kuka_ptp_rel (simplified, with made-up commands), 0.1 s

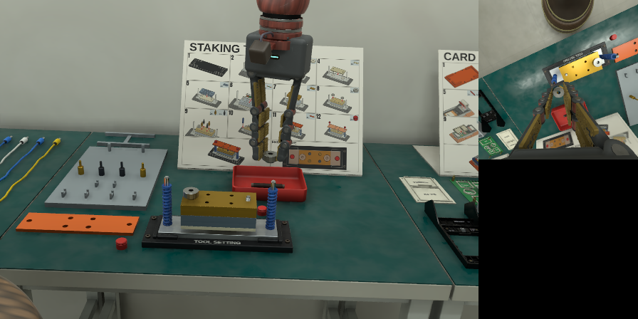R joints 21 22 31 81 1 46 -14, 612 -219 967, 1 1 -100, 14 99 1, 23. Torso joints 258. Camera -103 -321 1246, 90 20 -39, 23 -97 4

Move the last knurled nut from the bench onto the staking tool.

PTP_REL {A1 -0.60, A2 -0.93, A3 0.62, A4 1.22, A5 0.06, A6 -0.99, A7 -6.85}
GRIP(16.4)
